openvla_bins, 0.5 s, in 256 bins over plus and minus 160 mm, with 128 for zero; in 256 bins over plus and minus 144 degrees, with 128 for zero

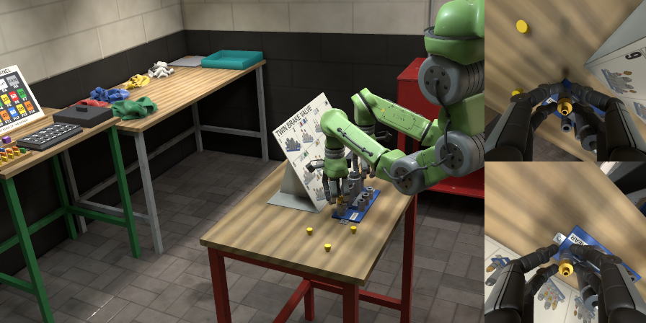R 413 42 1809, 9 91 41, 16 40 -90, 16, tips 18 -17 145, 18 14 145, -18 20 147, -18 -19 146. L 290 117 1668, 9 91 41, -17 -39 91, 9, tips 18 15 144, 18 -10 143, -18 -19 146, -18 19 146. Base. Camera 882, -9 -91 -41

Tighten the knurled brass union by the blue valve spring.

121 125 137 124 86 109 58 128 128 128 128 128 128 128 129 128 128 127 128 135 131 118 124 87 109 59 128 127 128 128 129 128 128 126 128 128 130 129 128 128 128
